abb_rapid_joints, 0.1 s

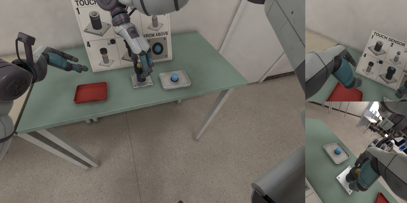R joints 141 37 -111 92 126 -105 -137, 679 -199 79, 1 -1 -100, -99 -16 -1, 65, tips 22 13 154, 30 99 155, 5 98 155. L joints 76 37 -37 125 32 -71 93, 756 29 123, 26 -72 -64, -95 -31 -2, 32, tips 21 -22 153, 21 -95 154, 8 -54 93. Torso joints 278. Base. Camera 246 -33 439, 54 -28 -79, -46 -89 0
T_ROB_R: MoveAbsJ [140.8,37.4,-111.5,92.3,125.5,-104.8,-137.1], vmax, fine, tool0;
T_ROB_R: g_MoveTo 64.7;
T_ROB_R: Set_thumb [21.9,13.3,153.5];
T_ROB_R: Set_index [30.1,99.1,155.0];
T_ROB_R: Set_middle [5.4,97.7,154.7];
T_ROB_L: MoveAbsJ [76.3,37.2,-37.0,124.8,32.4,-70.6,92.8], vmax, fine, tool0;
T_ROB_L: g_MoveTo 32.2;
T_ROB_L: Set_thumb [21.0,-21.8,152.9];
T_ROB_L: Set_index [21.4,-94.6,154.2];
T_ROB_L: Set_middle [8.5,-54.4,92.7];
Set_torso [277.7];
Set_base [0.0,0.0,0.0];

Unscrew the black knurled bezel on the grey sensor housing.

T_ROB_R: MoveAbsJ [140.6,41.5,-111.7,91.6,132.8,-95.2,-118.8], vmax, fine, tool0;
T_ROB_R: g_MoveTo 67.0;
T_ROB_R: Set_thumb [21.9,14.3,153.5];
T_ROB_R: Set_index [29.6,100.9,154.9];
T_ROB_R: Set_middle [5.5,101.2,154.7];
T_ROB_L: MoveAbsJ [76.0,37.2,-37.1,124.7,32.3,-70.4,92.7], vmax, fine, tool0;
T_ROB_L: Set_thumb [21.2,-21.0,153.0];
T_ROB_L: Set_index [21.3,-94.7,154.3];
T_ROB_L: Set_middle [8.4,-54.7,93.3];
Set_torso [279.7];
Set_base [0.1,0.0,0.0];
